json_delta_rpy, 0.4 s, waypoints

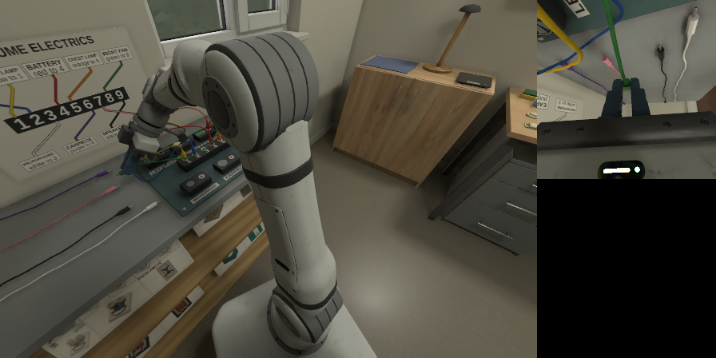R 510 299 890, -6 68 -73, -98 -17 -7, 11. Base. Camera -3 116 1245, 63 -29 -71, -42 -91 0

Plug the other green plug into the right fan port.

{"arm": {"position": {"x": 27.2, "y": -42.3, "z": 91.1}, "rotation": {"roll": -9.5, "pitch": -12.2, "yaw": 15.9}, "grip": 0.00}, "base": {"forward": 0.3, "left": 0.0, "turn_left": 0.0}}
